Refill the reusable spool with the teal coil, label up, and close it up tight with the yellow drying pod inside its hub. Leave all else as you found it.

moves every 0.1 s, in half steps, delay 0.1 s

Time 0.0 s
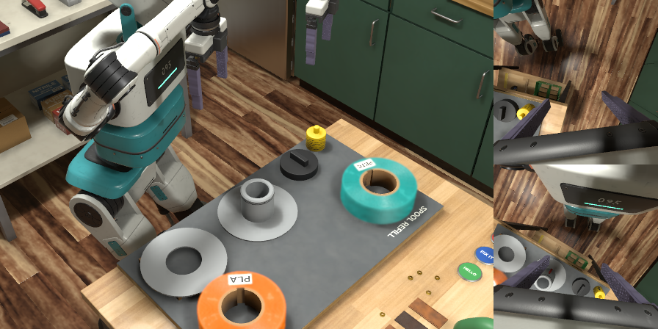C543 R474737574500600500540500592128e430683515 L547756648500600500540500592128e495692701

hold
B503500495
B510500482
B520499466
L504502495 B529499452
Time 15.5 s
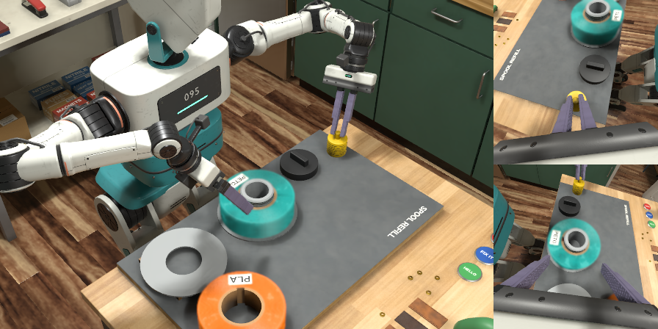C543 R486767513545586525566487426128e383710478 L556780582482588457408500540015e549747679

L500496500500500500494
L500478500500504500500
L500454500500506500500
L498434499500508500500
L497422497500510500500e530508446
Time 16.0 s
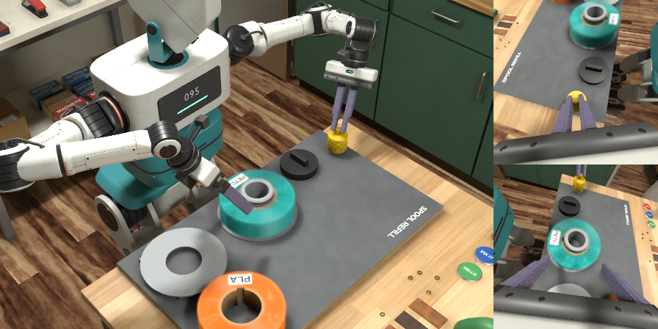C543 R486767513545586525566487426128e383710478 L556775582481588458409500542015e551748676

L484422483500514500500e533492439
L468432468500516500500e533476439
L448458449500518500500e527470443
L434482435498518499500e522472440
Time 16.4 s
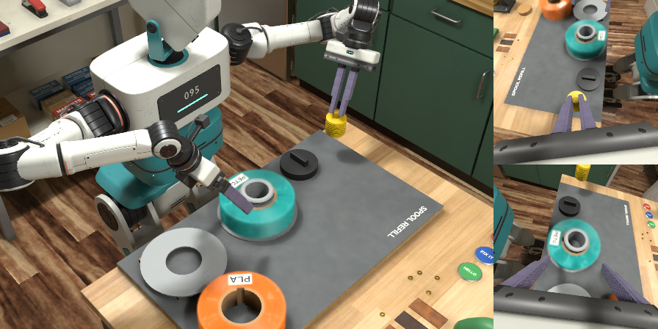C543 R486767513545586525566487426128e383710478 L553759579477589460414500551015e558747663

L427496429498518501500e520482433
L425502428498518501500e518488432
L426502426498516501500e515484427
L425500428498516501500e510486417
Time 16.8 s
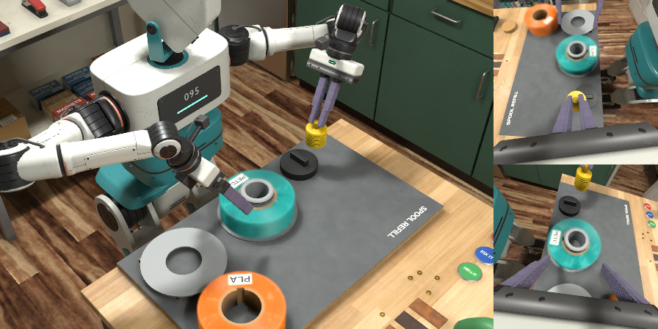C543 R486767513545586525566487426128e383710478 L535757561471589464423500563015e564741644

L425502428500518500500e506494408
Re499498502 L428504427500518500500e499494406
L428502427498516501500
L427500429498516501500
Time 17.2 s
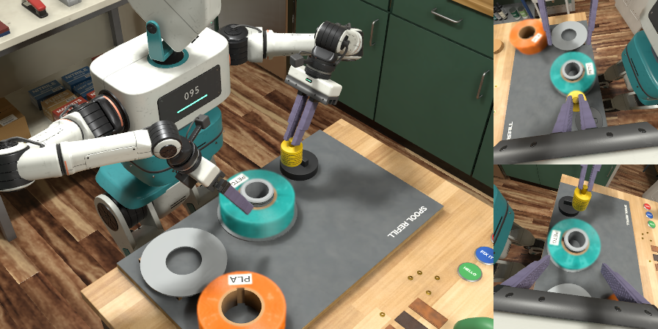C543 R486767513545586525566487426128e383709478 L519758545466589469432500573015e564739622

L429500431498516499500
L433502437498516499500
L448502449498512501500
L466502465499508502500
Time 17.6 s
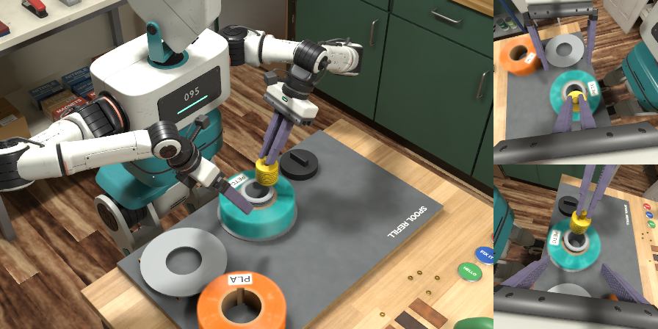C543 R486767513545586525566487426128e383709478 L506758532463589472440500580015e560737607

L484500483
L495498496
hold
hold
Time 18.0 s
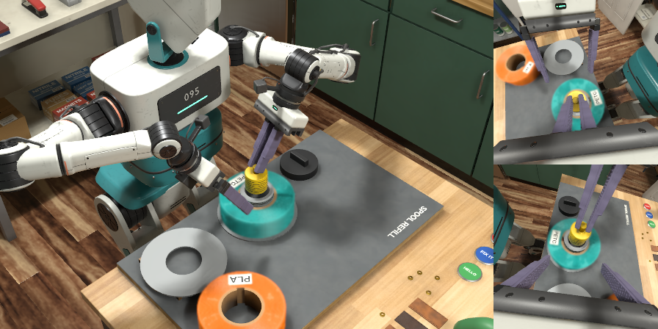C543 R486767513545586525566487426128e383709478 L501758527461588474443500582015e558737602

L502508499
L502518499
L502522499
L500522500
